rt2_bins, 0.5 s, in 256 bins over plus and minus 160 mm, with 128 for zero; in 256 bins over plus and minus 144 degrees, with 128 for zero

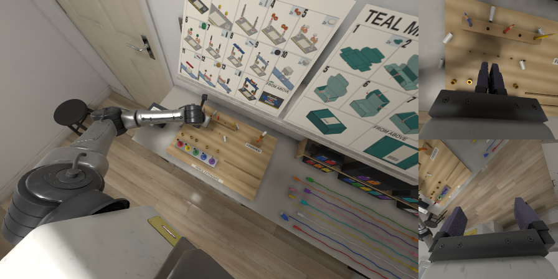R 300 -330 596, 0 0 -100, -39 -92 0, 94. L 480 277 153, 42 6 -90, 14 -99 0, 6. Base. Head 37 69. Camera 205 34 813, 29 22 -93, 60 -80 0

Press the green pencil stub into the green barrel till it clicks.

0 128 128 128 128 128 128 0 48 100 164 128 128 128 254 128 128 128 128 128
